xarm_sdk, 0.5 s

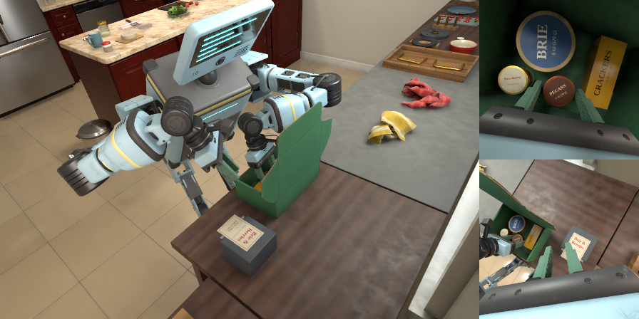R 531 -183 267, 29 41 -86, 80 -60 -1, 24. L 403 37 31, 29 10 -95, 31 -95 0, 66. Base. Camera 1053 -491 803, -65 41 -64, 60 79 -10
right.set_servo_cartesian([531.1, -182.9, 267.5, -179.2, -30.1, 52.8])
right.set_gripper_position(188)
left.set_servo_cartesian([403.2, 36.9, 30.7, -179.9, -17.8, 17.8])
left.set_gripper_position(508)
base.move(0.0, 0.0, 0.0)

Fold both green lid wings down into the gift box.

left.set_servo_cartesian([405.3, 45.4, 94.1, -180.4, -17.9, 15.4])
base.move(0.0, -0.2, 0.0)
